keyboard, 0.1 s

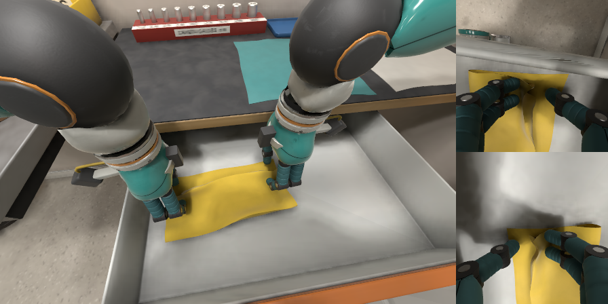R 93 290 144, 1 100 -1, 22 -2 -98, 31, tips 0 -24 145, 12 23 146, -12 24 146. L -104 290 93, 0 100 -2, -24 2 97, 31, tips 0 25 145, 12 -23 147, -12 -23 147. Base. Head -8 57. Camera 1028, 0 84 54, 100 0 0

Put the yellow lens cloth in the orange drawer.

R> a1 s1 x7 thumb 0 2 0 index 0 -3 0 middle 0 -3 0 L> a1 s1 x7 thumb 0 -3 0 index 0 4 0 middle 0 3 0
